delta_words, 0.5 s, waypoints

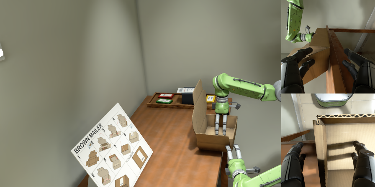R 340 849 1484, -1 100 -1, -35 -2 -94, 126, tips 18 -74 147, 18 74 147, -18 74 147, -18 -74 147. L 314 852 1209, 5 7 100, 0 100 -7, 83, tips 18 49 146, 18 -49 146, -18 -45 146, -18 49 146. Base. Camera 1638, -4 38 92, 99 12 0

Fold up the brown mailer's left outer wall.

R right 2 down 11 tipaway 1 tipright 1 close 9t500503500i500496502m500495502r500502501 L left 2 up 9 near 2 tipnear 1 cw 2 close 13t500491500i500509500m500506500r500491500 B500500500
